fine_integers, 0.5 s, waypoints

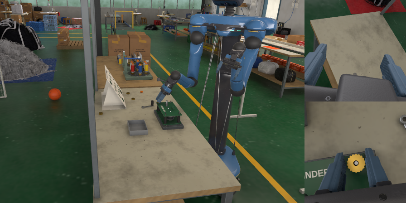R 494 -301 920, 39 -38 -84, -70 -71 0, 34. L 601 214 1239, 84 0 -54, 16 -95 25, 94. Base. Camera 2014 640 1621, -78 -51 -37, -56 83 3
49441,-30115,92049,26110,-10684,7824,3415,60076,21393,123939,26069,4028,14214,9400,0,0,0

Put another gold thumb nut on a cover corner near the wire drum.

49036,-31119,94010,26031,-10803,7809,3392,60089,21457,123918,26070,4029,14213,9400,-3,-5,7
